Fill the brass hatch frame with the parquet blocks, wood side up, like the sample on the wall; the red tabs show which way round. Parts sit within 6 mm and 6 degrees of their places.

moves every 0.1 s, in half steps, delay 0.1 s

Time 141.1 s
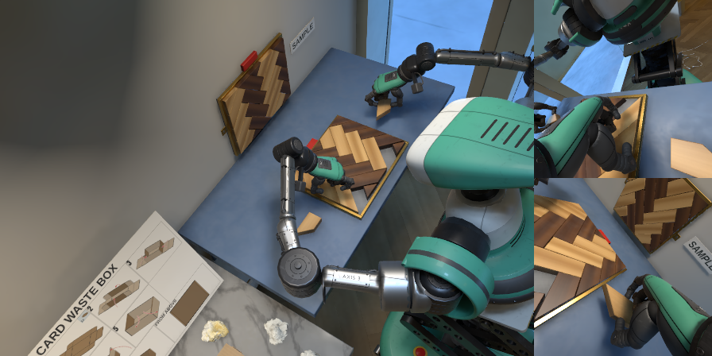C554 R548786510502600500402502519023t516521607i517572607m506545563r490542556l478542551e654746496 L500786433501600499400501501029t516484607i516423607m506456574r490460566l479461560e479745356

R436500403499484501500 L443514435499564501500e499496493
R441500400499484501500 L449518444499556501500e499484493
R450498394499484501500e432464520 L461516456499542501500e500476492
R458500391500484500500e429462518 L474514469499528501500e500476494
R465498387500484500500e427464512 L486508483499516501500e501480499
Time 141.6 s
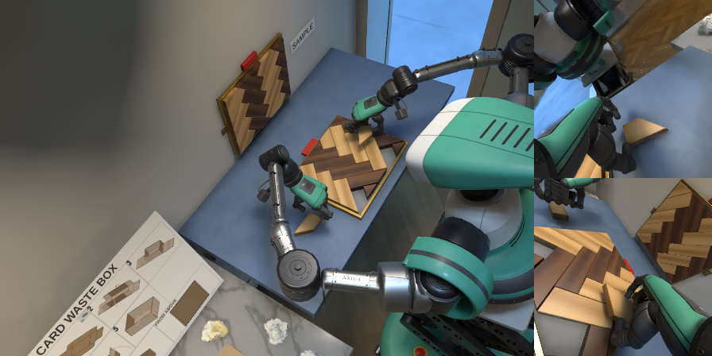C554 R531786484501600499400501504023t516521607i517572607m506545563r490543556l478542551e637738504 L486789418500600500414500551029t516484607i516423607m506456574r490460566l479461560e479742353

R471500381499484501500e421468509 L493504493499508501500e501486501
R478500374499486501500e418468504 L497500497e501492501
R485504373499486501500e414468499
R492506377499486501500 L500500500500500500500
R498508388500486500500
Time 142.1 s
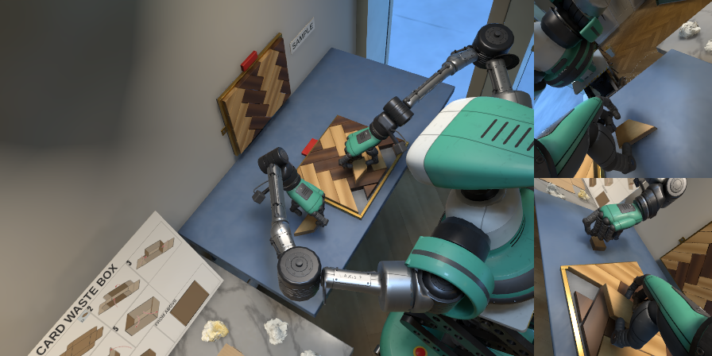C554 R523786452501600500400501490023t516521607i517572607m506545563r490543556l478542551e615729506 L484790415500600500418500557029t516484607i516423607m506456574r490460566l479461560e479739353

R502508415499490499500
R504508442497494500500 L501498499
R504506467499496501500
R501502484
hold
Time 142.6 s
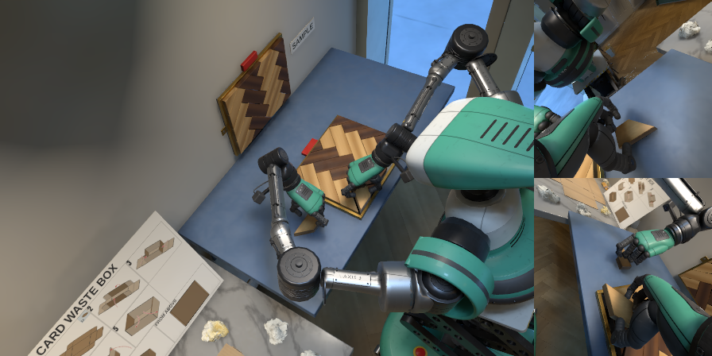C554 R523788432501600500402501482023t516521607i517572607m506545563r490543556l478542551e599725503 L484790415500600500418500557029t516484607i516423607m506456574r490460566l479461560e479740353

hold
hold
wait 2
R497504503501500499500 L501508499
R493510507501500496500e491496497 L504516499
R494514506e491496497 L503520497500502500500
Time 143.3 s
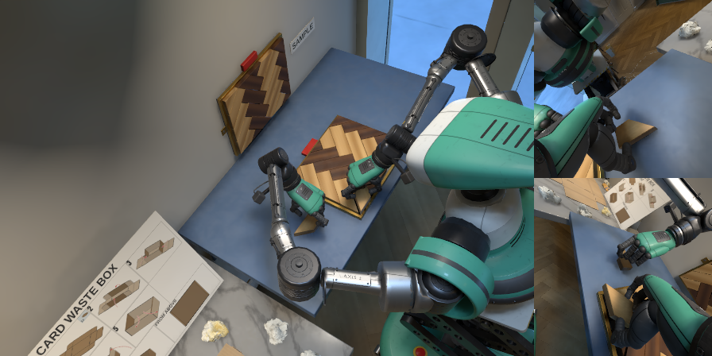C554 R522788432501600500402501482023t516521607i517572607m506545563r490543556l478542551e598726503 L484791415500600500418500557029t516484607i516423607m506456574r490460566l479461560e479740352

R499514501 L501518499
R500512500 L500514500
R500510500 L500508500
R500508506501500499500 L500504500
R500504511 L500502500
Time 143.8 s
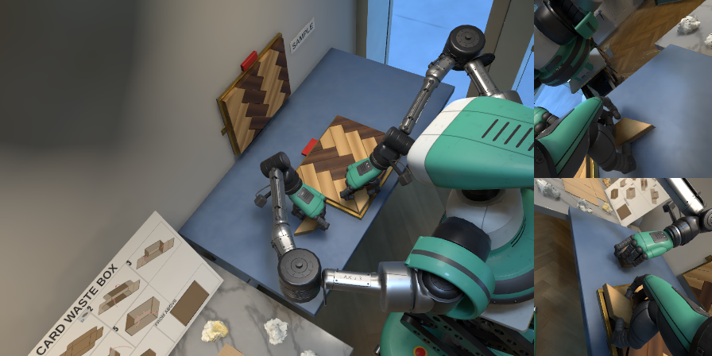C554 R522792433502600500402502482023t517521607i517572607m506545563r490543556l478542551e597726503 L484795415500600500419500558029t516484607i516423607m506456574r490460566l479461560e479742352

R500500514
R503498511
R503500506
R501502501
R500506500
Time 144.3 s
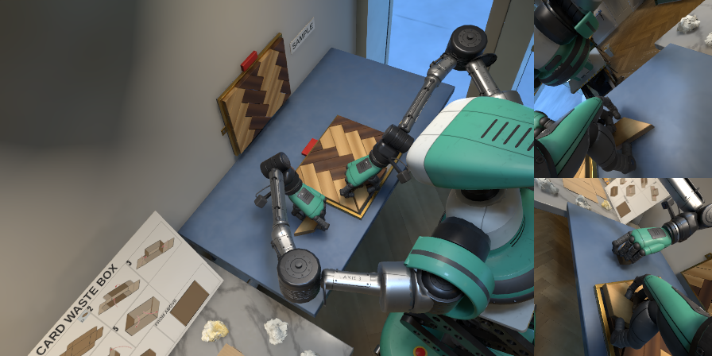C554 R522792435503600501402503482023t517521607i517572607m506545563r490543556l478542551e599727504 L484795415500600500419500558029t516484607i516423607m506456574r490460566l479461560e479742352

R500506500
R500504500
hold
hold
hold
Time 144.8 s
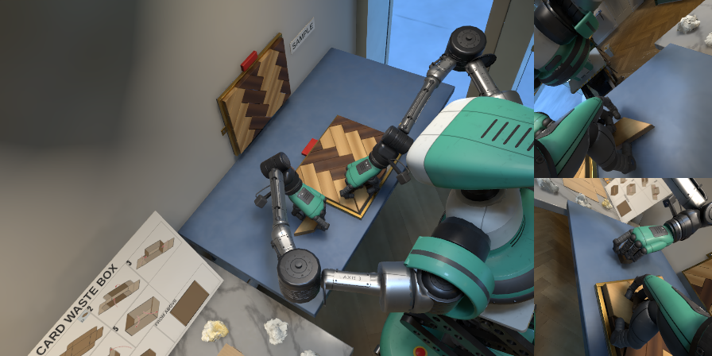C554 R522793436503600501402503482023t517521607i517572607m506545563r490543556l478542551e599727504 L484796415500600500419500558029t516484607i516423607m506456574r490460566l479461560e479742352

Rt500509497i501491497 L500500500t500495499i500505500
Rt501500500i500499500
R500500500t500499500i500501500 L501502499t501495500i501505500
Rt500498500i500502500 Li500502500
R501492499t499497500i500503500 Lt500496499i501505498m500500499r500500499l500499499
R503482503t499497500i500503500 Lt501490497i502511496m500500497r500500497l500500498
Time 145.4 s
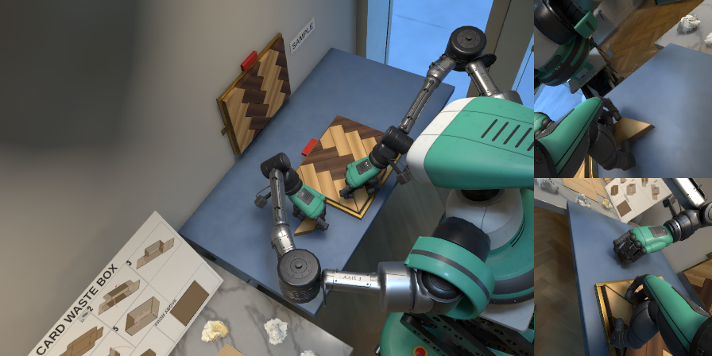C554 R522793436503600501402503482025t517519607i517573607m506545563r490543556l478542551e599727504 L484796415500600500419500558023t517480607i516427608m506456574r490460566l479461560e479742352

R506474523500502500500t499496500i499505500m500499504r500500503l501498502 Lt501485495i503516493l501500497
R509472548500504500500m500498507r500499504l501498503 L500498500i502515494m500500497r500500497l501500497
R513476575500508500500t500499500m500499509r500498507l501498506 L500490500t501483495i502517494m500500497r500500497
R518482596501510501500e593518508 L500478500m500500497l501500497
R522484612501512501500m500501504r500500504e602524505 L500466500m500500497r500500497l500500498e501472501
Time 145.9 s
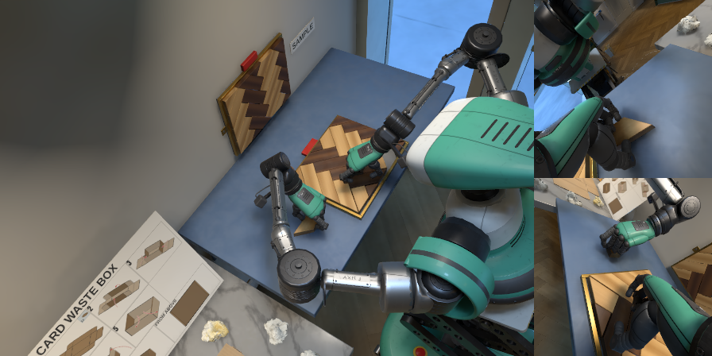C554 R524787447503600500401503486030t516515607i516578607m506543571r490541561l479539555e609728505 L484795415500600500419500558022t516479607i517428607m506456570r490460561l479461556e479742352

R524480619501514501500m500500502r500500502l500500502e600530498 L503458503499498501500m500500497l500500498e504460501
R524476624500514500500m500500502r500500502l500500502e589532492 L519460515499494501500i503516493m500500497r500499497l500499498e506466508
R524472624500514500500e576528488 L536466529500488500500
R524470624500514500500r500500502 L557478548500480500500m500500497l500499498
R524470621501514501500l500500501 L573484563500474500500
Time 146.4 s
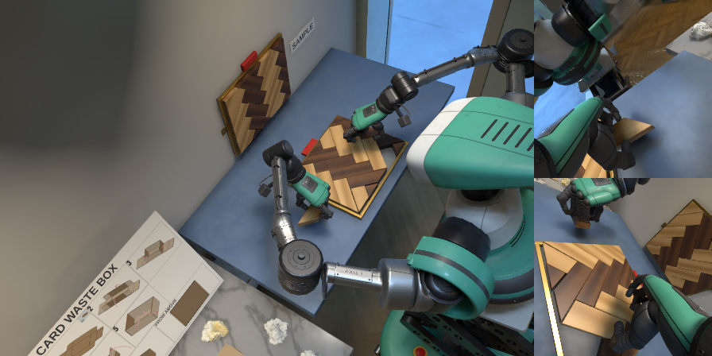C554 R531781479501600500400501498030t516516607i516579607m506543574r490541565l479539559e634735505 L489785419499600500415500553022t516479607i517428608m506456566r490459558l479460553e480734354

R521470613501512501500 L583492573500470500500m500499498r499499499l500499499
R519474600503510500500 L588496578501468499500
R515482576501508499500 L593500580501466499500
R510492552500506500500 L593500580501466499500r500499499l500499499e517498554
R506496528 L593500580501466499500e522492555
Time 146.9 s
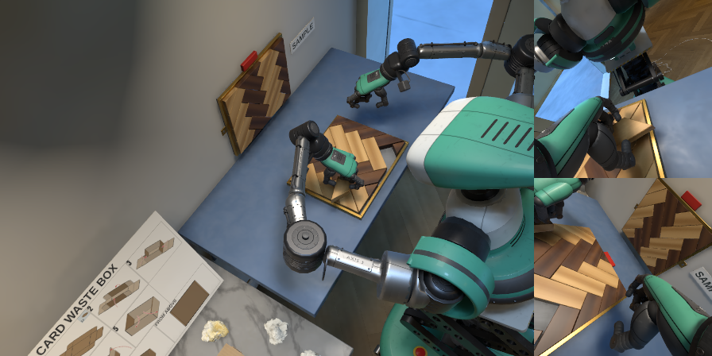C554 R536776505501600500400501507030t516516607i516579607m506543574r490541566l478539560e643739502 L512784439499600499404500527023t516479607i517428608m506455563r490458557l478459551e483735367

R502498513 L593500580503466500500e525494555
L593502580503466500500e529494556
L591504578503466500500e533494558
R501500499 L584508574501468499500e534496553
L576508566503472500500
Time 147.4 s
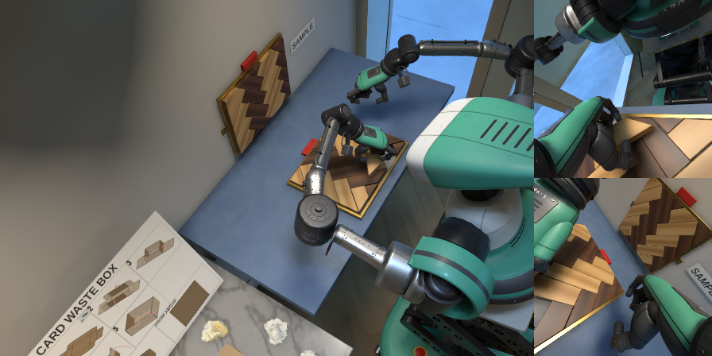C554 R537775508501600500400501508030t516516607i516579607m506543574r490541566l478539560e643740502 L536785460500600499400500497023t516479607i517428608m506455563r490458556l478458551e490733382

R500500500500502500500 L557510550503480500500
L538508535503486500500
L520506520503490500500
L509504508
hold
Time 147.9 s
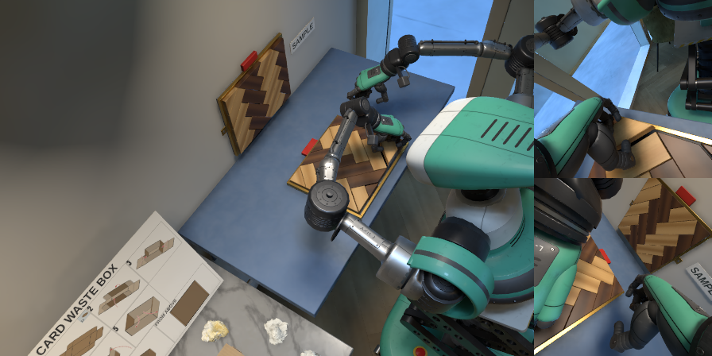C554 R537775508501600500400501509030t516516607i516579607m506543574r490541566l478539560e643740502 L547787470500600500402500482023t516479607i517428608m506455563r490458556l478458551e497734391

hold
L500498500
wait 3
L497504503497498500500
L494510506494498500500
L496516504496498499500
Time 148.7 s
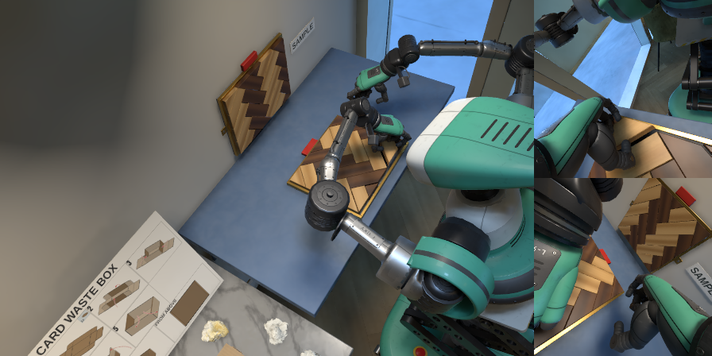C554 R537775508501600500400501509030t516516607i516579607m506543574r490541566l478539560e643740502 L547788471500600499402499481023t516479607i517428608m506455563r490458556l478458551e497734391

L499518501
L500516500e501502504
R501498499 L501512499
L500510500
L500506500
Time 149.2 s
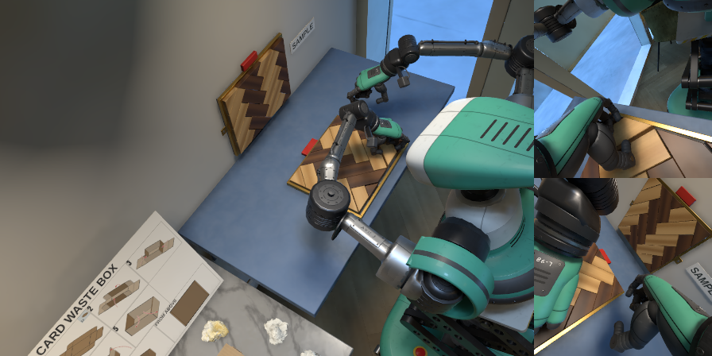C554 R537775508501600500400501509030t516516607i516579607m506543574r490541566l478539560e643740502 L547792471500600497402500481023t516479607i517428608m506455563r490458556l478458551e498736393

hold
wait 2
L500500500t501491497i501508497
Lt499500500i500501500
Lt500501500i500499500
Lt500502500i500498500
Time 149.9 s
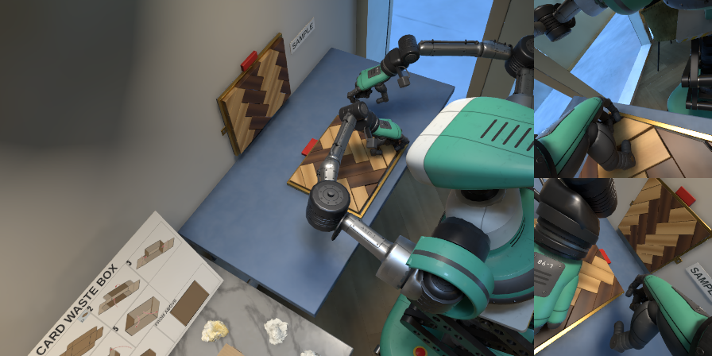C554 R537775508501600500400501509030t516516607i516579607m506543574r490541566l478539560e644740502 L547793471500600498402500481023t516480607i517428608m506455563r490458556l478458551e497736393

Lt500503500i500496500m500500501
Lt499505500i499494500m500501505r500502503l500501501
Lt500503500m500500506r500502506l501502505
Lt500502500m500500506l500502504
Lm500500506l501501506
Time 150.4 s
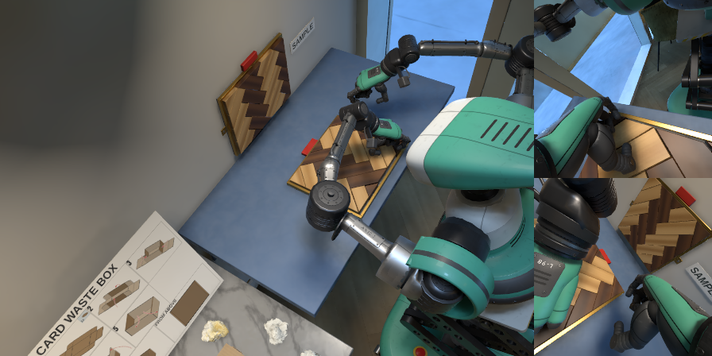C554 R537775508501600500400501509030t516516607i516579607m506543574r490541566l478539560e644740502 L547793471500600498402500481030t516484607i516422608m506456568r490460560l478460553e498736393

Lm500501505r500500502
Lr500500502l501500504
Lt500501500r500500502l500500502
L500496497r500500502
L500490497r500500502
L489480492500494500500r500500502
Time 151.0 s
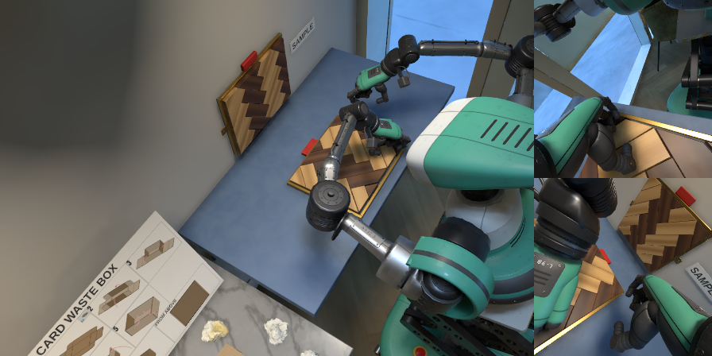C554 R537775508501600500400501509030t516516607i516579607m506543574r490541566l478539560e644740502 L547793471500600497402500481031t516485607i516422608m506457574r490460564l478461559e497736392

L470474482500482500500
L445472465500468500500e457472435
L422474448500456500500e448462407
L406472439500446500500e448460384
L396466432501440501500e458460374
